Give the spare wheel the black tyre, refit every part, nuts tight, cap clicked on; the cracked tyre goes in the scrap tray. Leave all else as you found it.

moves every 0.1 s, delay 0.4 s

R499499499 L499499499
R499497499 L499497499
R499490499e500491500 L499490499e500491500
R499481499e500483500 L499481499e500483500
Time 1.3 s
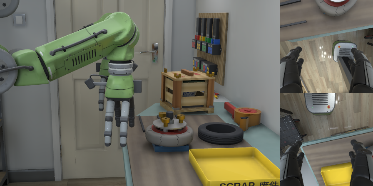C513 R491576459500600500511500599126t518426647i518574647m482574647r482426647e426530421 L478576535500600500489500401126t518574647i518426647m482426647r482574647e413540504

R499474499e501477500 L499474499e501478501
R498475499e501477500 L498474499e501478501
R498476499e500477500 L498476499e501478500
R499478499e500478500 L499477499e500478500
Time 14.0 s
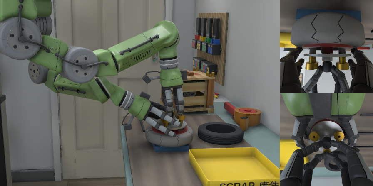C513 R531581523514599501490500599015t519486644i518517645m482504644r482496644e459536482 L528589522588546509490499599126t518573646i518428646m482428646r482572647e415553566

R501488500
R501491500 Lt505493502
R502496499 Lt505493503
R502499499
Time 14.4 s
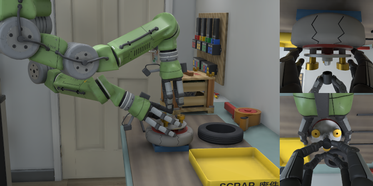C513 R531574523514599502490500599015t519487644i518517645m482504644r482496644e460533483 L528589522589545509490499599126t518573646i518428646m482428646r482572647e415553566

Lt505492503
Rt499540470 Lt506492502
hold
hold
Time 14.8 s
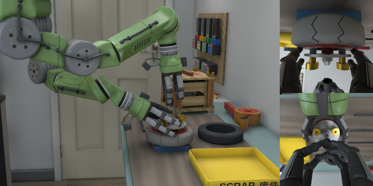C513 R531570523514599501490500599015t519487644i518517645m482504644r482496644e461531483 L528589522589545509490499600126t518573646i518428647m482428646r482572647e415553566

R503501499
R504502499 Lt506492502
hold
Li500500499
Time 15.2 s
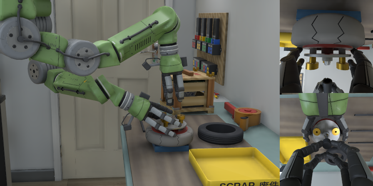C513 R531570523514599501490500599015t518487644i518517645m482504644r482496644e461531483 L528589522589545509490499599126t518573647i518428647m482428646r482572647e415553566

Lt506491502
hold
Rt501536476i500445454m500452452r500548452 L498509501t507493502i500498500m500498500r500502499
Rt501532481i500450462m500456461r500544461 L498497501t507493503r500502500
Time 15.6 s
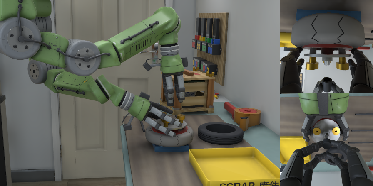C513 R532570523514599501490500599015t518487644i518517645m482504644r482496644e461531483 L528589522589545509490499599126t518573646i518428647m482428646r482572647e415553566

Rt500527486i500455471m500461470r500539470 L488487500i500498501r500502500
Rt500522490i500462479m500467478r500533478 L469482497t504496501
R498497500t500517493i500469485m500474484r500526484 L453482497499500500500t498503499
R497495500t500516494i500472487m500476486r500524486e500494500 L444487499499500501500t495506498i500501500e489494517
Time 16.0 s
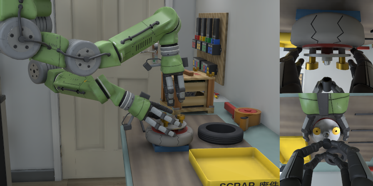C513 R532570523514599501490500599015t519486644i518517645m482504644r482496644e461531483 L528589523588546510490499599126t519572647i518427646m482427646r482572647e415553566

R495496495t500515493i500474488m500478487r500522487e500496500 L453490512499500505500t495506498e482488530
R490500485t500515493i500476489m500479488r500521488e489501491 L471493532498500513500e487491518
R484508475t500514494i500478490m500480489r500520489 L488495549498500520500
R479521466i500479491m500481490r500519490 L499496554498500523500t499501500
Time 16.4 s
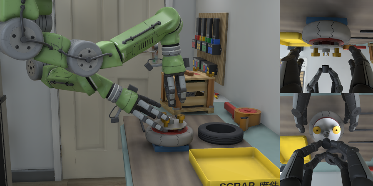C513 R533570523514599501490500599016t519484646i518516646m482505645r482495645e461531483 L515583522587548509490499600126t523569648i518425647m482426646r482574647e410551572

R476529462r500518490 L503495556497500524500
R475533461t500513495i500480491m500482490 L505495555497499524500
R476532461 L507497555498502524500
R476533461i500480492r500518491 L511499555499508526500
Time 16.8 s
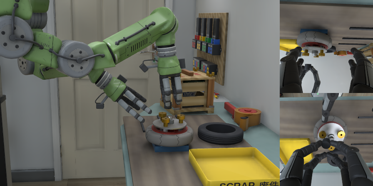C513 R528572516514599501490500599017t519483646i518516646m482505645r482495645e457532480 L505581537576565508490500600126t519573646i518426646m482426646r482574647e400548580

R477535464 L516501552501517527500
R480537468m500483491r500517491 L521503544503527526500
R485536476 L524504534505534524500
R491532486 L524505525507539521500
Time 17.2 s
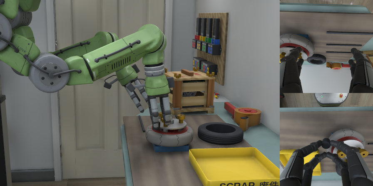C513 R518584500514599502490500599017t519483646i518516646m482505646r482495645e443539470 L507580559550587503493500600126t518574647i518426646m482426646r482574647e399545565

R495524495 L520505517507536516500
R498516498e498504499 L513504511506527511500e535485505
R498509499e500501500 L506502506505516507500e514491502
L501500502503507503500
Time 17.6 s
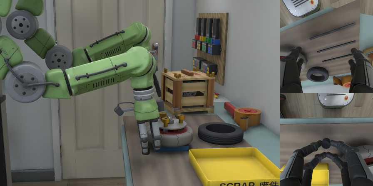C513 R510599488514599502490500599017t519483646i518516646m482505646r482495646e430545464 L515582576516599495533500594126t518574647i518426646m482426646r482574647e429542564

hold
hold
hold
L500500499
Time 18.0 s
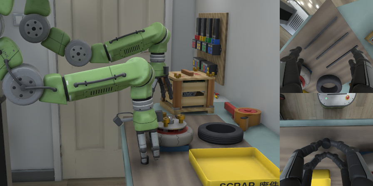C513 R510605488514599501490500599017t519484646i518516646m482505646r482495646e428546463 L520584580500600500563500577126t518574647i518426646m482426646r482574647e445537567

hold
Ri501481492 L500500499
hold
hold
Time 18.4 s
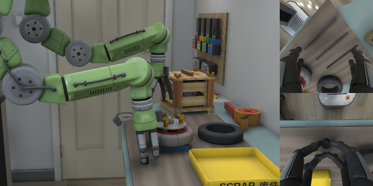C513 R510605488514599501490500599017t519484646i518516646m482505646r482495646e428546463 L520584580499600500564500577126t518574647i518426646m482426646r482574647e446537567

L499499499
hold
Rt500510496i501485494m500487493r500513493 Lt500497500i500503500m500504500r500497500
Rt500503499i500495499m500495498r500505498 Lt500491500i500509500m500509500r500492500
R499503500t500499500i500501500m500501500r500499500 L499498500t500488500i500512500m500512500r500489500
R499504500t500499500i500501500m500501500r500499500 Lt500490500i500512500m500512500r500489500
Rt500498500i500501500m500501500r500498500 Lt500493500i500511500m500512500r500489500
Rt500498500i500502500m500502500r500498500 Lt500495500i500512500m500512500r500489500
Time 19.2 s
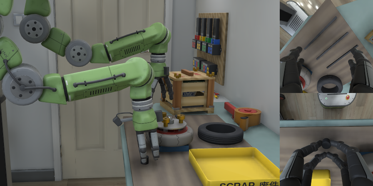C513 R510605488514599501490500599017t519484646i518517646m482505646r482495646e428546463 L520584580499600500564500577126t518572647i518428647m482429647r482572647e446537567

R499499499t500494500i500506500m500507500r500493500 Lt500495500i500512500m500512500r500489500
Rt500488500i500512500m500517500r500483500 Lt500494500i500512500m500512500r500489500
R499496500t500491500m500516500 Lt500493500i500512500m500512500r500489500
R499489500t500497500i500504500 Lt500492500i500512500m500512500r500489500
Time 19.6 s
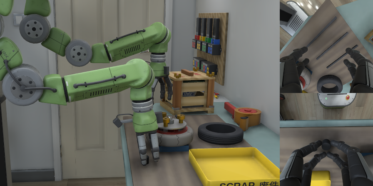C513 R510606488514599501490500599021t519481646i518519646m482507646r482492646e428546463 L520584580499600500564500577099t518559647i518444647m482444647r482557647e446537567

R499479500t500503500i500499500r500495500 Lt500491500i500512500m500512500r500489500
R500468500i500497500 Lt500491500i500512500m500512500r500488500
R501461503500502500500 Lt500491500i500505500m500505500r500488500
R505456511499509502500 Lt500490500i500505500m500505500r500494500
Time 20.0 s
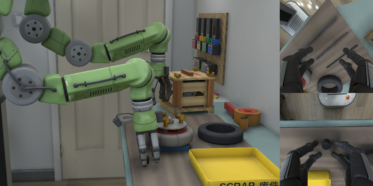C513 R510605488514599501490500599042t519471646i518529646m482522646r482478646e428546463 L520584580499600500564500577076t518551647i518458647m482459647r482544647e446537567

R511455521499517503500 Lt500488500r500496500
R520463534500527505500 Lt500498499i500504499m500504499r500496499
R527476545502536507500 Lt500495498i500511497m500510497r500489497
R531487551503541508500 Lt500495500i500501500m500499500r500499500
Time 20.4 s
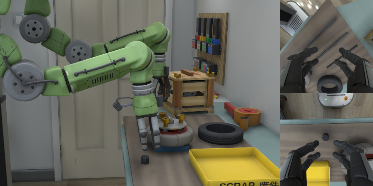C513 R510592488514599501492500600037t519474646i518527646m482525646r482474646e429543464 L520584580499600500564500577054t518539647i518469647m482470647r482530647e446537567

R533493552504543507500 Lt500494499i500505499m500505499r500495499
R532496550505542506500 Lt500500501i500495501m500495501r500505501
R530498545505539505500 Lt500500501m500497501
R523501533505530503500 Lt500500501i500496501
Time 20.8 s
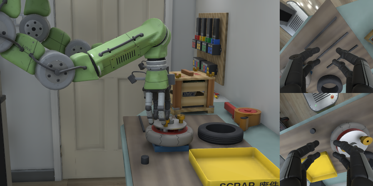C513 R519579503505600498534500594036t519474646i518526646m482525646r482474646e446538471 L520584580499600500564500577038t518531646i518477645m482477645r482523645e446537567

R515503521504520501500
R506504509503510500500
hold
hold
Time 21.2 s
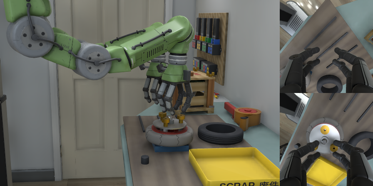C513 R533578524496600502580502560036t519474646i518526646m482525646r482474646e467534484 L520584580499600500564500577039t518528647i518474646m482474646r482526646e446537567

hold
hold
hold
R498499499
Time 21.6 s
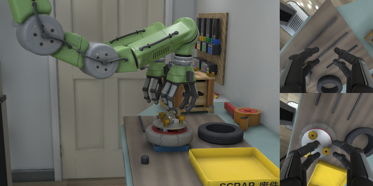C513 R535579527496600506587501549036t519474646i518526646m482525646r482474646e472534487 L520584580499600500564500577039t518528647i518473646m482473647r482527646e445537567

R497499499
hold
hold
hold
Rt500488501i500508501m500499500r500501500
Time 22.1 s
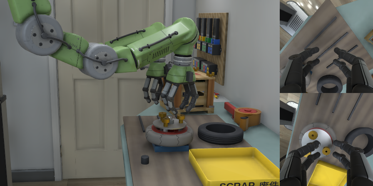C513 R535579527496600506587500550036t519474646i518526646m482525646r482474646e472534487 L520584580499600500564500577039t518528647i518473646m482473647r482527646e446537567

hold
Rt500487501i500508501
Rt500487500i500508501 L499499499
Rt500487500i500508501
Rt500487499i500508500
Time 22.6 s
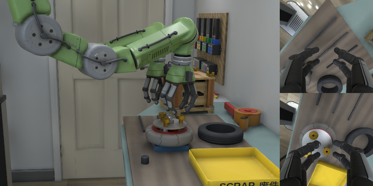C513 R535579527496600506587500550040t519471647i518528646m482525646r482474646e471534487 L520584580499600500564500577039t518528647i518473646m482473647r482527646e446537567

Rt500487498i500509500
Rt500487498i500509500
R499499499t500487497i500509499
Rt500488497i500509500
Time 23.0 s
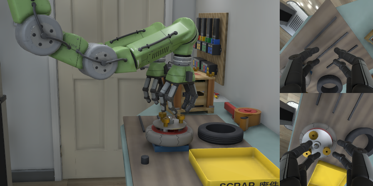C513 R535579527496600506587500550069t519453647i518538648m482524646r482475646e471534487 L520584580499600500564500577039t518528647i518473646m482473647r482527646e446537567

Rt500491497i500509499
Rt500493499i500509499
Rt500495499i500509498
Rt500496499i500509498
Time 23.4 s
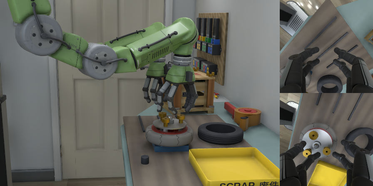C513 R535579527496600506587500550096t519437645i518549648m482524646r482475646e471534487 L520584580499600500564500577039t518528647i518473646m482473647r482527646e446537567

Rt500496499i500509498
Ri500508498
R498499499t500497499i500508497
Rt500497499i500508497
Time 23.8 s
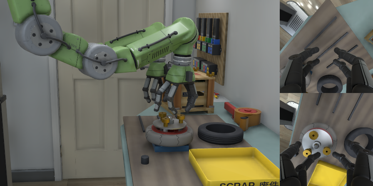C513 R535579527496600506587500550117t519426642i518560647m482524646r482475646e471534487 L520584580499600500564500577039t518528647i518473646m482473647r482527646e446537567

Rt500497499i500508497
Rt500497500i500508497
R500502500t500490496i500513495
R500507500t500490496i500511496
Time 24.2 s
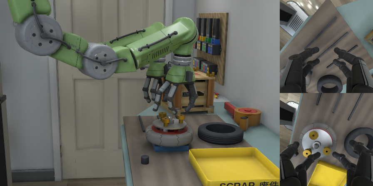C513 R535579527496600506587500550126t519422641i518570644m482524646r482475646e471534487 L520584580499600500564500577039t518528647i518473646m482473647r482527646e446537567

R499510500t500490495i500510496
R499509499t500491495i500508496
R499505499t500492495i500508496
R499502499t500493494i500507496
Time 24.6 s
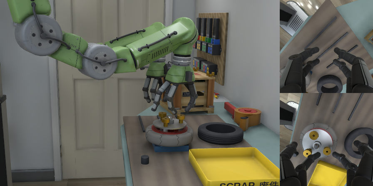C513 R535579527496600506587500550126t519416640i518581640m482524646r482475646e471534487 L520584580499600500564500577039t518528647i518473646m482473647r482527646e446537567

Rt500495496i500506496
Rt500500499i500506496
Rt500502501i500505496
Ri500505497m500487500r500513500
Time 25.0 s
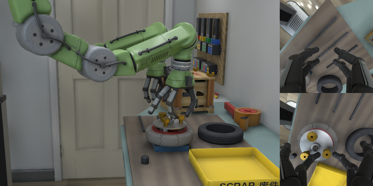C513 R535583527496600506587500550126t519403633i518593635m482524646r482475646e471536487 L520584580499600500564500577039t518528647i518473646m482473647r482527646e446537567

Rm500487501
Rr500511500
Rm500485498r500511499
Rm500483496r500516497
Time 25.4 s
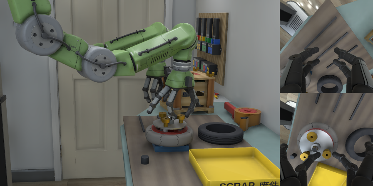C513 R535583528496600506587500550126t519400630i518600630m482524646r482475646e471536487 L520584580499600500564500577039t518528647i518473646m482473647r482527646e446537567

Rr500517496
hold
R499501499500500500500
Rm500483495
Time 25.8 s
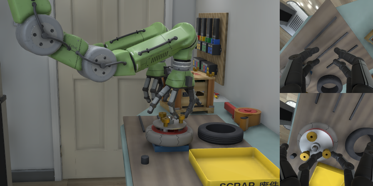C513 R535582528497600506587500550126t519401631i518604628m482518649r482482649e471536487 L520584580499600500564500577039t518528647i518473646m482473647r482527646e446537567

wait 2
R496501497500476500500
R494501494500453500500
R493501492500441500500
R495501491500440500500
R497501491500439501500
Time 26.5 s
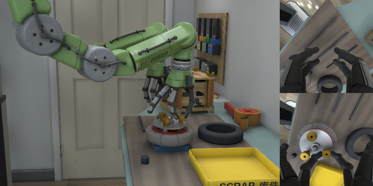C513 R535582527497600506586500552126t519401631i518604628m482518650r482482649e471536487 L520584580499600500564500577039t518528647i518473646m482473647r482527646e446537567

R498501490500439501500
R500501490500439500500
R502501491500440500500
R504501492499440500500
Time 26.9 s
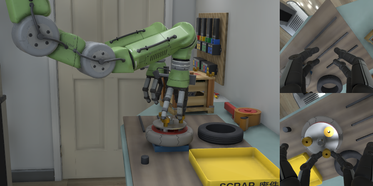C513 R533582525494600501521500598126t519401631i518604628m482518650r482482650e470533487 L520584580499600500564500577039t518528647i518473646m482473647r482527646e446537567

R505501493499439500500
R506501495500439500500
R507502496500439500500
R507502498500440500500
